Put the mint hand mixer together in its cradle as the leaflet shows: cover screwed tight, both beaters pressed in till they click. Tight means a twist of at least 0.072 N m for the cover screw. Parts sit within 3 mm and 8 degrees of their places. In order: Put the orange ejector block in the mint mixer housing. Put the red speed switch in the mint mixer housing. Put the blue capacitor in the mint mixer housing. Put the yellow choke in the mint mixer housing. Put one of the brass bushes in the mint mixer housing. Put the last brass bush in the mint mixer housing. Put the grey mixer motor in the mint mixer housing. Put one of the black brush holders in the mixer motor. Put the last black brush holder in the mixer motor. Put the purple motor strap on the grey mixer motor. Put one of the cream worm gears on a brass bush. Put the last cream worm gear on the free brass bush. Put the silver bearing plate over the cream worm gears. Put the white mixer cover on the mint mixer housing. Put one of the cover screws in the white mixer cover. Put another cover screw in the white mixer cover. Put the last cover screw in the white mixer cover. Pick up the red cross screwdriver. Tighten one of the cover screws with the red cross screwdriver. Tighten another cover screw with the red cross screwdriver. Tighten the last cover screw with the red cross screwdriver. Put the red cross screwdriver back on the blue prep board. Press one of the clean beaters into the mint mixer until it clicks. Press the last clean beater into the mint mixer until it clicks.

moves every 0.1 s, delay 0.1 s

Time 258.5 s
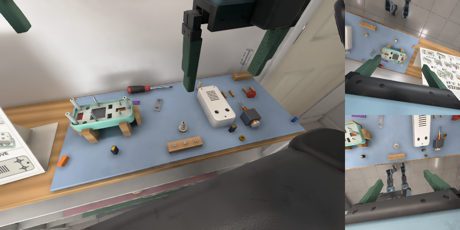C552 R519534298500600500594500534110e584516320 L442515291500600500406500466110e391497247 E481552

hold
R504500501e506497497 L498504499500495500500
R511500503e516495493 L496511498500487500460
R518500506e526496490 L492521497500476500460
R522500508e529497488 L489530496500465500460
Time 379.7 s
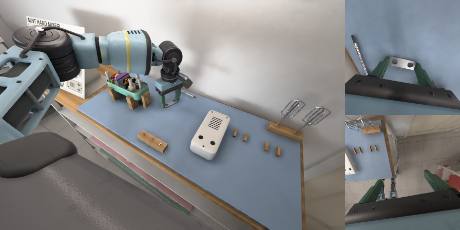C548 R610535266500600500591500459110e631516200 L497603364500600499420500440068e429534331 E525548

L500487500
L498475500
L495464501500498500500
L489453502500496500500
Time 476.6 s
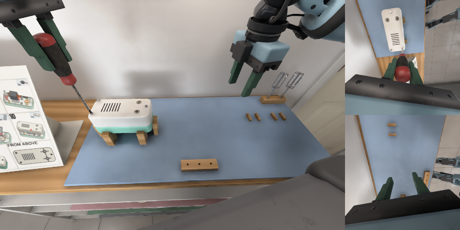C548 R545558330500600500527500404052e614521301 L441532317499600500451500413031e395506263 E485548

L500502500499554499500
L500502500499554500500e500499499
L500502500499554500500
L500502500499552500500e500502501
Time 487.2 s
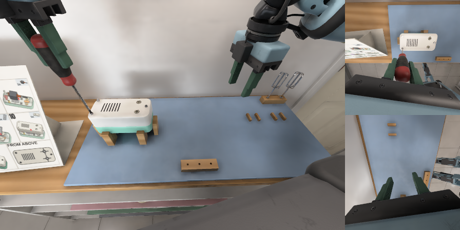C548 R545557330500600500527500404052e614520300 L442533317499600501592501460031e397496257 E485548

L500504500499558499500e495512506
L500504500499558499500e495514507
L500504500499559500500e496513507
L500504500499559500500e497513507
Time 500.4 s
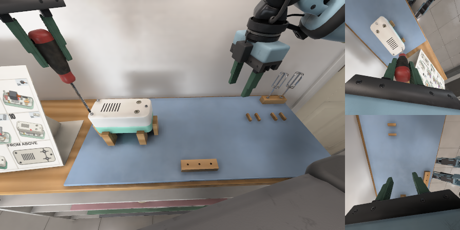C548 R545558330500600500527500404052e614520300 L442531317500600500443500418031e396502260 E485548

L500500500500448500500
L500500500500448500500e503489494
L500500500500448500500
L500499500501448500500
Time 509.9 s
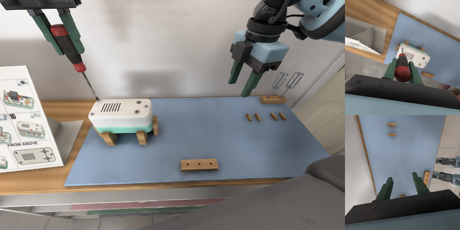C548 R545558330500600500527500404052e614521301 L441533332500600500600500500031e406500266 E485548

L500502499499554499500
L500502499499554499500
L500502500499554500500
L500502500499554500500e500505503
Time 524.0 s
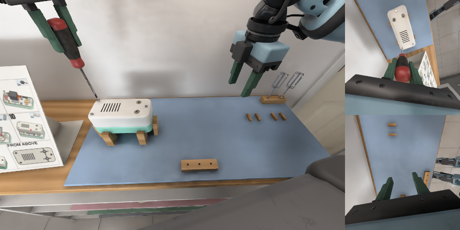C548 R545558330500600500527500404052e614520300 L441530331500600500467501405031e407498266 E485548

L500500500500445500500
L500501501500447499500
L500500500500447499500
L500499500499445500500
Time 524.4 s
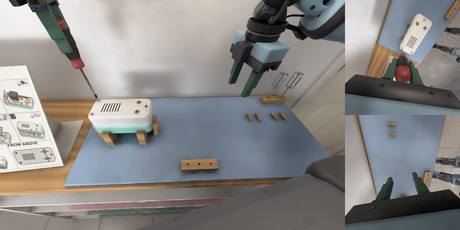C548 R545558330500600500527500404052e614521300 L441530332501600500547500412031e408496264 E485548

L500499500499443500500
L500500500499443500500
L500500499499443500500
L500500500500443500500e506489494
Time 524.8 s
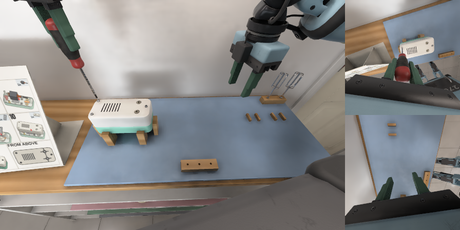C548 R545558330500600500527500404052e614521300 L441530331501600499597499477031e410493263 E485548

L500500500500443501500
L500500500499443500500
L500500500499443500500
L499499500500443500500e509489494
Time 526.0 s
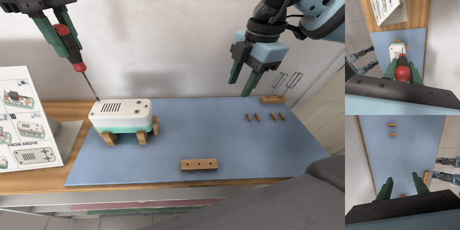C548 R545558330500600500527500404052e614521301 L441532331501600500545499589031e410492262 E485548

L499506501500558499500
L500506501500559499500
L500506501500559499500
L500506501500559499500e494510504
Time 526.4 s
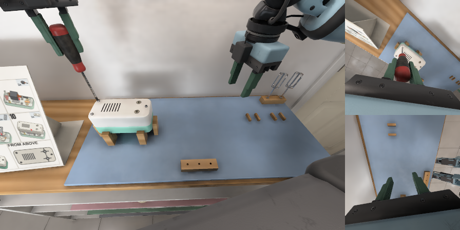C548 R545558330500600500527500404052e614521301 L441532331500600500597500524031e408496265 E485548

L500506501500557499500e496506502
L501506501500555499500e496506502
L501506501500555499500e495508503
L501506501500557499500e494510504
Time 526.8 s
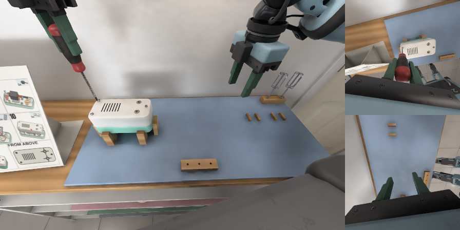C548 R545558330500600500527500404052e614521301 L441532331499600500583501444031e407498266 E485548

L500506501500558498500e494510504
L500506501500559498500
L501506501500559499500
L501506501499559499500
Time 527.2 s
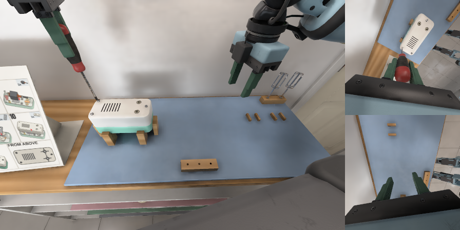C548 R545558330500600500527500404052e614521301 L441532331500600501512501401031e405501267 E485548

L501506502499559499500
L501506501500559499500
L501506501500558499500e496508502
L500506501500559499500e496507502
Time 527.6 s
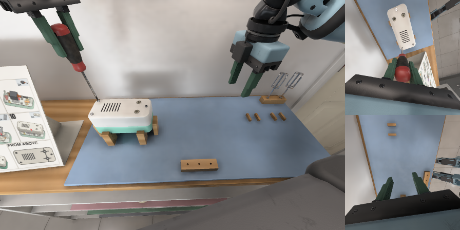C548 R545558330500600500527500404052e614521301 L441532331499600501433500426031e404505269 E485548

L501506501500559499500e496509503
L501506502499558499500e497510503
L501506502499544499500
L501506501500521499500
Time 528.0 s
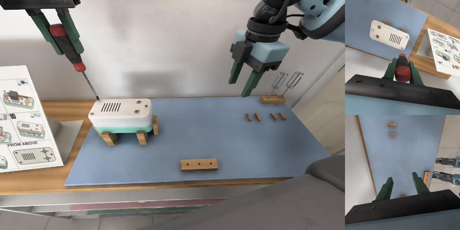C548 R545558330500600500527500404052e614521301 L441532332499600501400499500031e404507270 E485548

hold
hold
L500505502
L500499502499499498500e502494498
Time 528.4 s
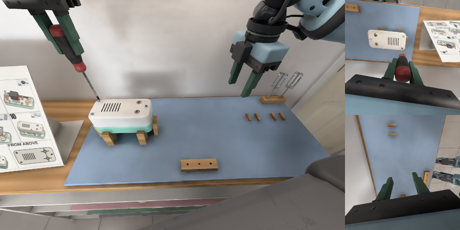C548 R545558330500600500527500404052e614521301 L441532331499600502400499510031e404507270 E485548

L501493501499493499500e505489496
L500491500500474500500e505488496
L500495499500454500500e503491496
L500499500500445500500e501493495
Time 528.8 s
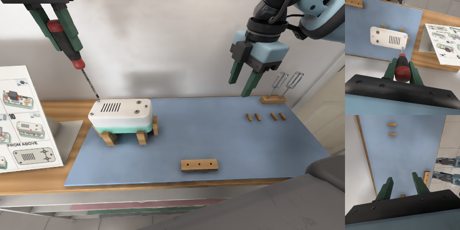C548 R545558330500600500527500404052e614521300 L441530331500600501402501482031e406503268 E485548

L500500500500443500500
L500499500500443500500
L500501500499443499500
L500500500500443499500e502492496
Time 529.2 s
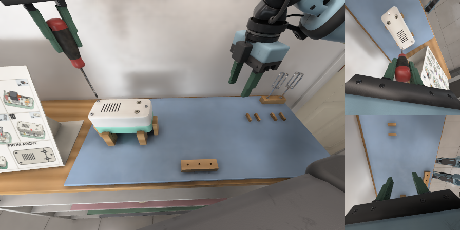C548 R545558330500600500527500404052e614521300 L441530331500600500448500414031e406500267 E485548

L500500500500443500500
L500499500499443500500
L499500500499443500500
L499500500500445500500
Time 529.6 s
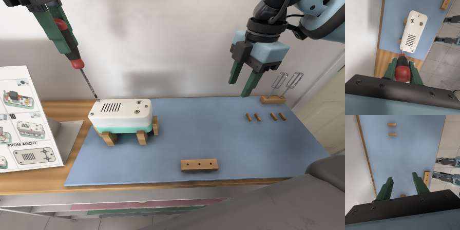C548 R545558330500600500527500404052e614521300 L441530332501600500531500405031e408497265 E485548

L500500500500447500500
L500499500500446500500
L500500500499445500500
L500500500499443500500e506490495
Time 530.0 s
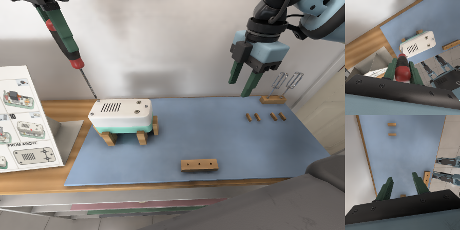C548 R545558330500600500527500404052e614521300 L441530332501600500590499457031e409495264 E485548

L500500500499443500500
L500499500500443500500
L500500500500443500500
L500500500499443500500e508490494
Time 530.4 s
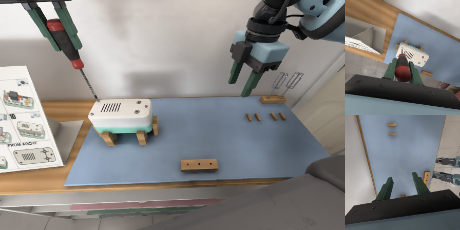C548 R545558330500600500527500404052e614521300 L441530332502600500591498540031e411491262 E485548

L500500500499443500500
L500499500499443501500
L500500500500445500500
L500505500500463500500
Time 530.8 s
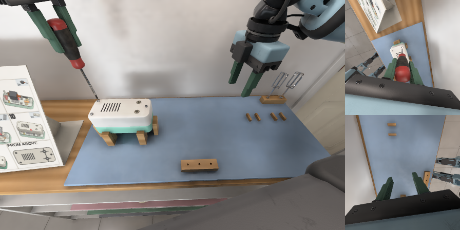C548 R545558330500600500527500404052e614521300 L441530332501600500530499596031e414486259 E485548

L500511499e494504501
L500510500500516500500
L499505500500542500500
L499505501500555500500
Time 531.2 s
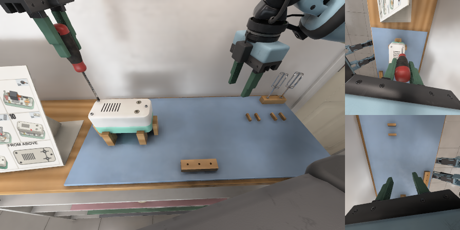C548 R545558330500600500527500404052e614521301 L441532331501600501526499597031e412489261 E485548

L500505501500558500500
L500505501500558500500
L500505501500559499500e492511504
L499505501500559499500e493509504
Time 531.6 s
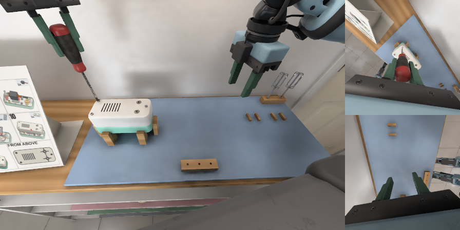C548 R545558330500600500527500404052e614521301 L441532331500600500590500544031e409493263 E485548

L500505501501558499500e493509504
L500505501501558499500
L501505501500559499500
L501505501500559499500
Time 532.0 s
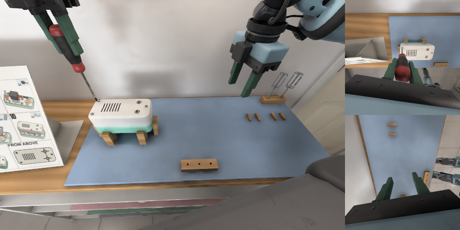C548 R545558330500600500527500404052e614521301 L441532331500600500592500461031e407497265 E485548

L500505501500559499500
L500505501500559498500e495509504
L500505501500558499500e496507503
L501505501500558499500
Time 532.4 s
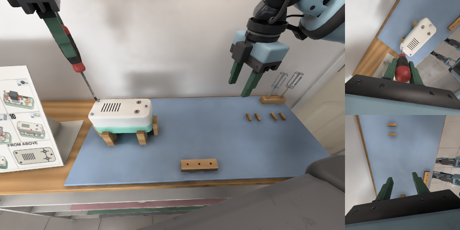C548 R545558330500600500527500404052e614521301 L441532331500600501530501404031e406500266 E485548

L501505501499559499500
L500505501499559499500
L500505501500559499500
L500505501500559499500e496508503
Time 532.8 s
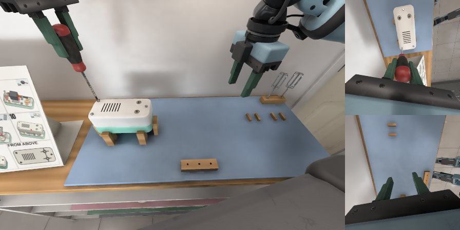C548 R545558330500600500527500404052e614521301 L441532331500600501446500416030e405504268 E485548

L501505501500559499500e497507502
L501505501500559499500e497508503
L501505501500557499500e497508503
L501505501500539499500e497507503
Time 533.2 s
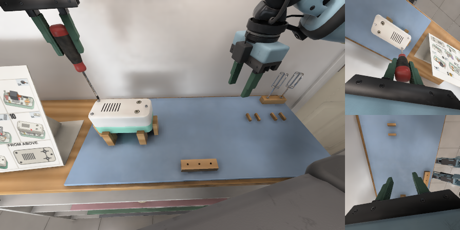C548 R545558330500600500527500404052e614521301 L441532331500600501401500486030e404506269 E485548

L501505501500516499500
hold
hold
L500498501499499498500
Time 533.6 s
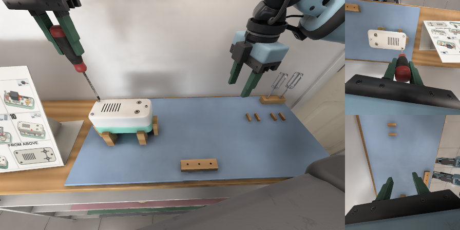C548 R545558330500600500527500404052e614521301 L441533331499600501400499509030e404507270 E485548

L500493501499494498500e504491497
L500492501500476500500e505486494
L500495500500458501500e504488494
L500499500500450500500e502492496
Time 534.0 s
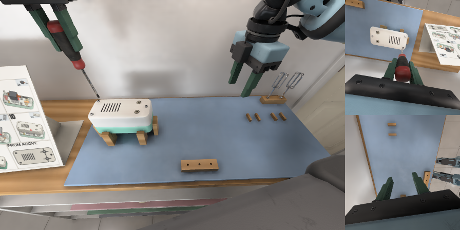C548 R545558330500600500527500404052e614521300 L441530332500600501401501484031e406503268 E485548

L500500500500448499500
L500500500500448500500
L500500500499448500500
L500500500499448500500e503493496
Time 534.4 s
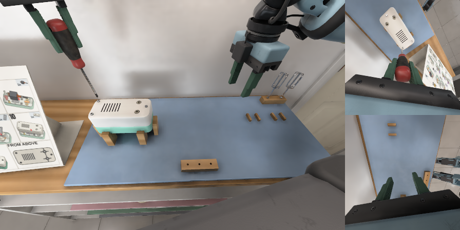C548 R545558330500600500527500404052e615521300 L441531331500600500441501419031e407500267 E485548

L500500500500448500500
L500500500500448500500
L499500500500448500500
L499499500500447500500
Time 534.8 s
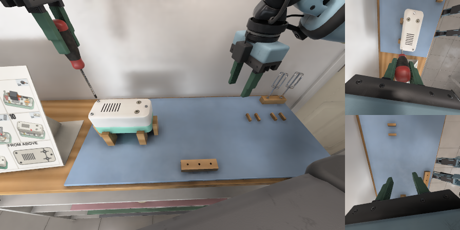C548 R545558330500600500527500404052e614521300 L441531332500600500515500401031e407498265 E485548

L500500500500448500500
L500500500500448500500
L500500500499448500500
L500500500499448500500e505491495
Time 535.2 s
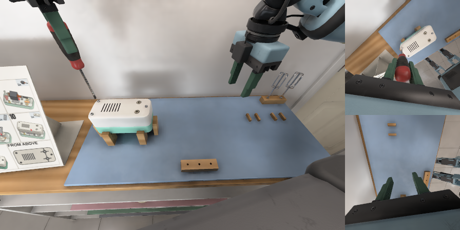C548 R545558330500600500527500404052e614521300 L441531332501600500581500441031e409495264 E485548

L500499500500451500500
L501499499500470500500
L500500499500489500500
hold
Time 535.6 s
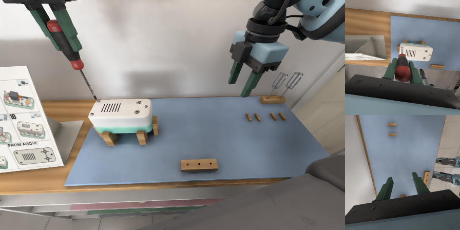C548 R545558330500600500527500404052e614521301 L441531331501600500600499493030e410493263 E485548

hold
L501501501
L501503501
L501507500
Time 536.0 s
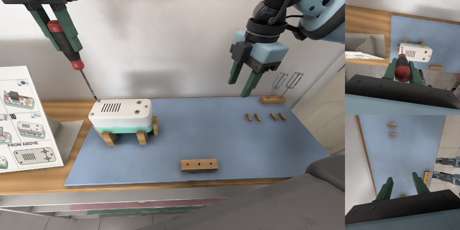C548 R545558330500600500527500404052e614521301 L441531332501600500600499493030e410493263 E485548

L500509500500502500500
L500506500500511500500
L500504500499521500500
L500504500499532500500
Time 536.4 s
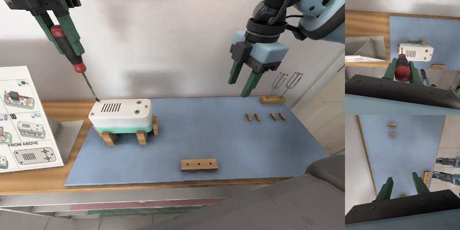C548 R545558330500600500527500404052e614521301 L441533332501600500598499478030e409494264 E485548

L500504500499540500500
L500504500499543499500e497507503
L499504500499543499500e497507503
L500504500499543500500e497508503
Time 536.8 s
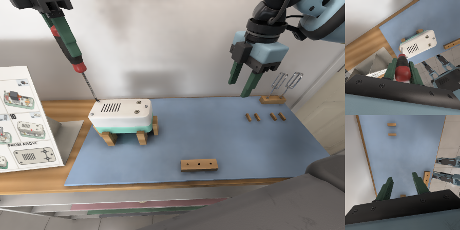C548 R545558330500600500527500404052e614521301 L441533332500600499567499426030e408497265 E485548

L500504500499543500500e497508504
L499504500499544500500e497507504
L499504500499544499500e497507503
L499504500499543500500
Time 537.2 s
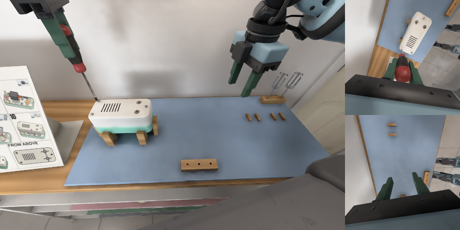C548 R545558330500600500527500404052e614521301 L441533331499600499509499400030e407499266 E485548

L500504501499543500500
L499504501499544500500
L499504501499543500500
L499504501500536500500
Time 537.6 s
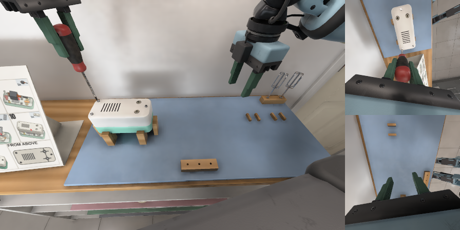C548 R545558330500600500527500404052e614521301 L441532331498600499448498415030e407502268 E485548

L500504501500528500500
L500504501500516500500
hold
hold
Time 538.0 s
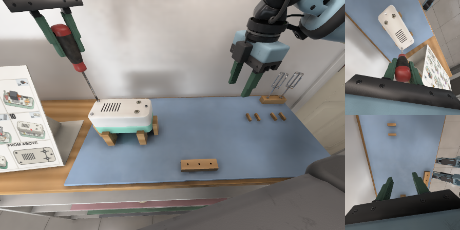C548 R545558330500600500527500404052e614521301 L441532331498600499428498431030e406503268 E485548

L500504501500504499500
L500504501500508499500
L500504501500509500500
L500504501500509500500e499499499
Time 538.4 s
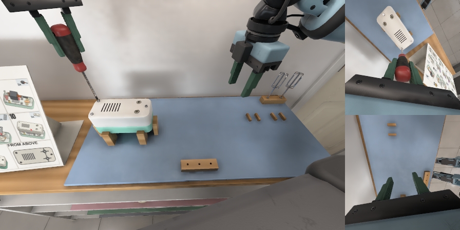C548 R545558330500600500527500404052e614521301 L441532331498600500422498437030e406503269 E485548

hold
hold
hold
L500503501500504500500
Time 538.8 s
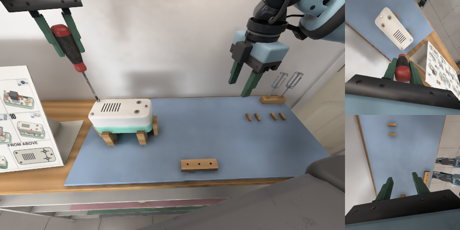C548 R545558330500600500527500404052e614521301 L441533332498600500419498441030e406503268 E485548

L500503501500508500500
L500503501500510500500
L500503500500509500500
L500503500500506499500
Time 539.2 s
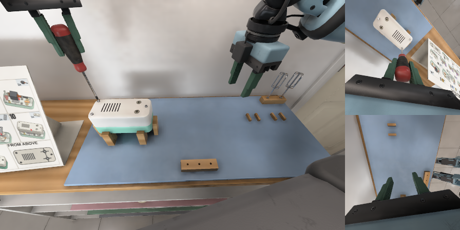C548 R545558330500600500527500404052e614521301 L441533331498600500413498451030e406503268 E485548

hold
L500503501
L500503501499500500500
hold
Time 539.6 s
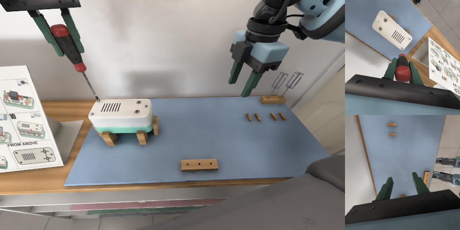C548 R545558330500600500527500404052e614521301 L441533332498600500412498453030e406503268 E485548

hold
L500497500500498500500
L500493500500493500500
L500493500500476500500
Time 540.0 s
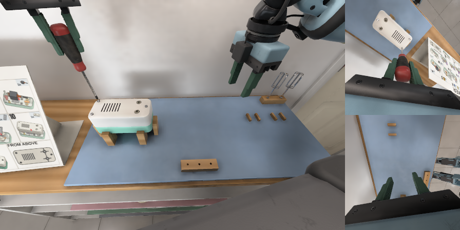C548 R545558330500600500527500404052e615521300 L441531331498600500414498449030e407503268 E485548

L500497500500458500500
L500499500500450500500
L500500500501448500500e502492496
L500500500501448500500
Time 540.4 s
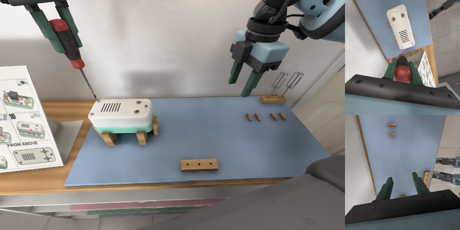C548 R545558330500600500527500404052e614521300 L441531332499600499467498406030e408500267 E485548

L500499500500448500500
L500500500500448500500
L501500500501448500500e501492495
L500500500501448500500
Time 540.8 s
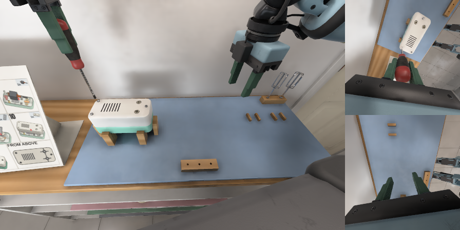C548 R545558330500600500527500404052e614521300 L441530331500600499543499410030e408497266 E485548

L500500500500448500500
L500500500500448500500e503492495
L500499500501448500500
L500500500501447500500
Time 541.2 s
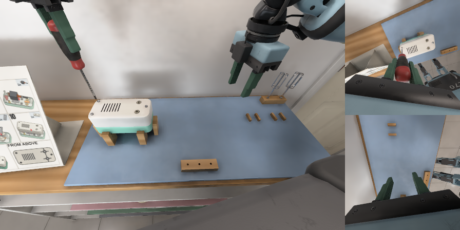C548 R545558330500600500527500404052e614521300 L441531332501600500594499466030e409494264 E485548

L500500500500447500500
L500500500500448500500e506490495
L500499500500452500500
L500499500500470500500
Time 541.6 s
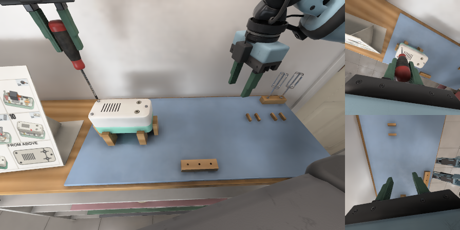C548 R545558330500600500527500404052e614521300 L441531332501600501591499541030e411491262 E485548

L500500500500489500500
hold
hold
L499500501
L499502501
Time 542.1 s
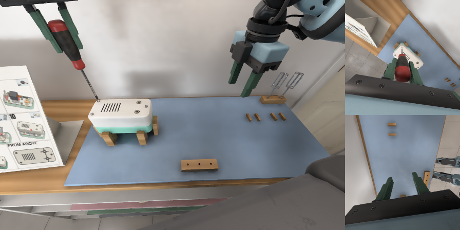C548 R545558330500600500527500404052e614521300 L441531332501600501587499550030e411490261 E485548

L499506501
L500509500500501500500
L500507500500508500500e492509503
L500504500500517500500
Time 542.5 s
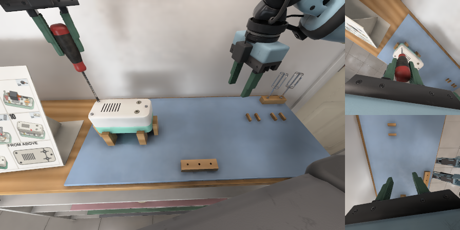C548 R545558330500600500527500404052e614521300 L441533332501600501588499548030e410492262 E485548

L500504500500526499500
L500504500499532499500
L500504500499534500500
L500504500500534500500
